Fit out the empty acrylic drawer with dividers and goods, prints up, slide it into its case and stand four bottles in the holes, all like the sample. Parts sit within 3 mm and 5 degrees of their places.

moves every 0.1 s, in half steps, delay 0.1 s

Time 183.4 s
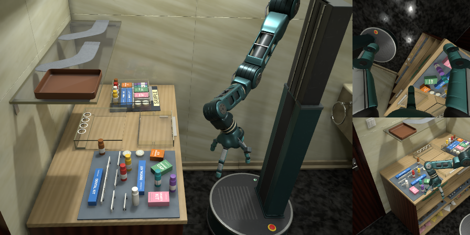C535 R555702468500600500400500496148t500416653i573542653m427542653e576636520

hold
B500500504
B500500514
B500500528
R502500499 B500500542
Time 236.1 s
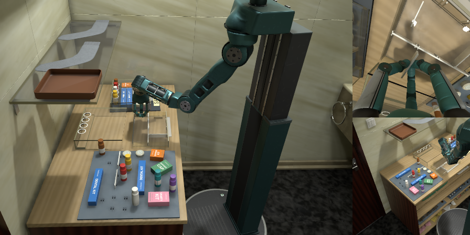C535 R460737595500600500506500400000t500488653i506503652m494504651e521686550

Re502468499
Re502466499
Re500466500
R502498499e500472500
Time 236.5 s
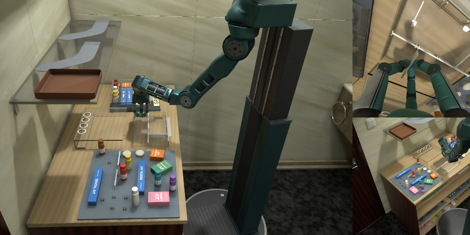C535 R460738595500600500506500400000t500488653i506503652m494504651e521680549

Re500480500
hold
hold
hold
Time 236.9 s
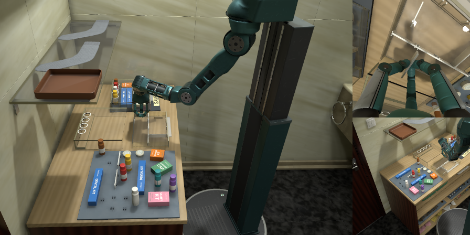C535 R460737595500600500506500400000t500488653i506503652m494504651e521675549

hold
hold
R501502497506500499500
R501504493513498499500
R501508493512498500500
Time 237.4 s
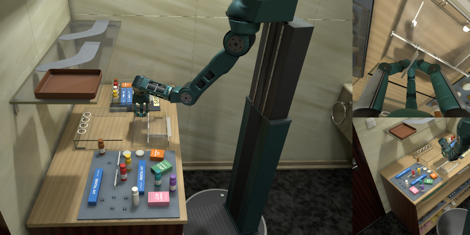C535 R460737595500600502506502400000t500488653i506503652m494504651e521676549

R501508497
R502512499
R500512500
R497510502
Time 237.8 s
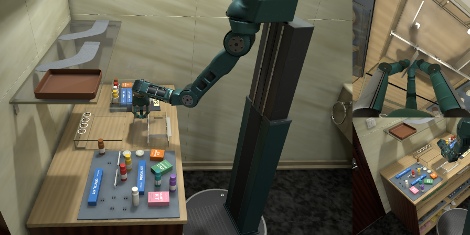C535 R461739594500600507507507400000t500488653i506503652m494504651e522677547

R496508500
R497510499
R500510500
R500510500
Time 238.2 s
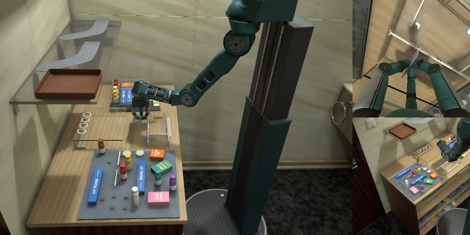C535 R460742594500600507506507400000t500488653i506503652m494504651e522676547

R500500500
hold
hold
hold
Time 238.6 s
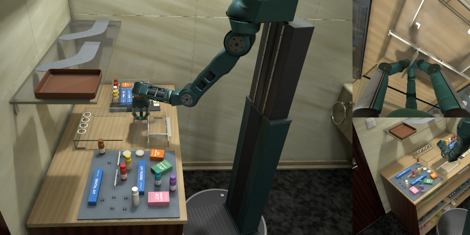C535 R460742594500600507507507400000t500488653i506503652m494504650e522676547

hold
hold
R500482500502500499500
R500466500
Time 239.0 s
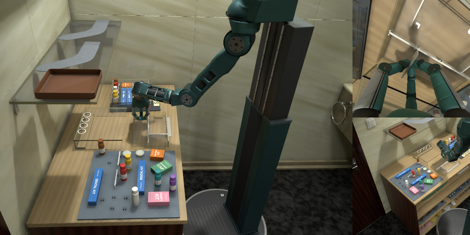C535 R460742594500600507507507400000t500488653i506503652m494504650e522676547

R500472500
hold
hold
R500500500
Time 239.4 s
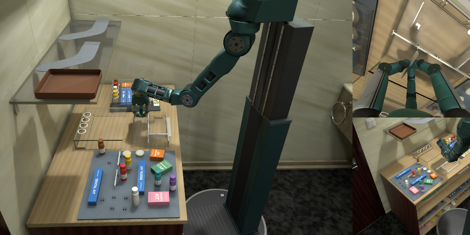C535 R460737594500600507507507400000t500488653i506503652m494504650e522676547

hold
R503502501
R505506502499500498500
R505508502
R500510500
R500512500
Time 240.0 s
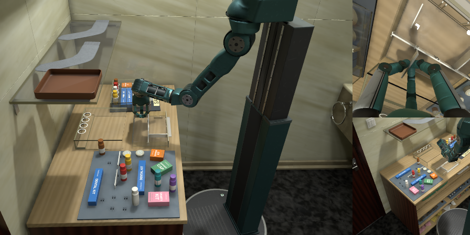C535 R461738594501600507507507400000t500488653i506503652m494504650e522676547

R497510499
R497508499
R497510499
R498510501
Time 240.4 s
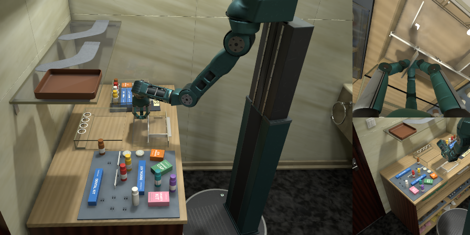C535 R461741594501600507507507400000t500488653i506503652m494504650e522676547

R500512500
R500512500
R500512500
R499498498
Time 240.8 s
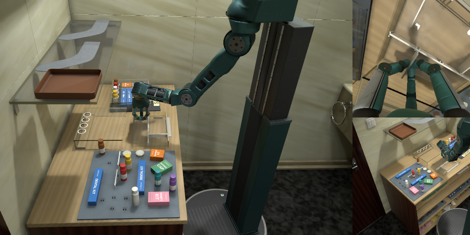C535 R460743594501600507507507400000t500488653i506503652m494504650e521676548

hold
R500494500
hold
hold
